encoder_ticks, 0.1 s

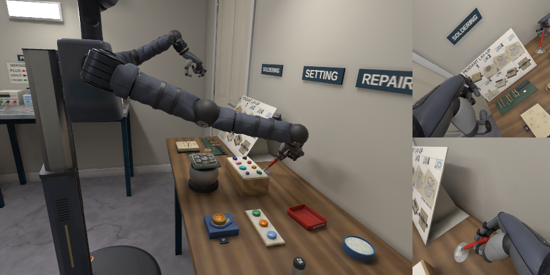R joints 65 11 57 25 6 -78 -43, 710 -303 93, -11 57 -82, 97 23 4, 4, tips 15 35 124, 23 53 125, 6 54 125, -10 43 56, -22 42 51. L joints 100 55 -75 112 79 -81 42, 529 201 373, 0 0 -100, -96 26 0, 19, tips 17 -23 106, 17 -70 107, 6 -43 74, -10 -40 66, -21 -39 60. Torso joints 784. Base. Camera 41 -1014 464, 40 86 -31, 91 -41 3
2785,2171,2694,2333,2112,1156,1558,4,15,35,124,23,53,125,6,54,125,-10,43,56,-22,42,51,3184,2678,1192,3326,2948,1121,2531,19,17,-23,106,17,-70,107,6,-43,74,-10,-40,66,-21,-39,60,784,0,0,2048

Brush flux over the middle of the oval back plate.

2845,2248,2683,2131,2107,1262,1552,0,13,46,121,23,51,124,6,46,121,-10,44,55,-21,41,52,3183,2679,1192,3326,2948,1122,2531,18,17,-23,107,16,-70,107,6,-43,74,-10,-41,66,-21,-39,59,784,0,0,2048
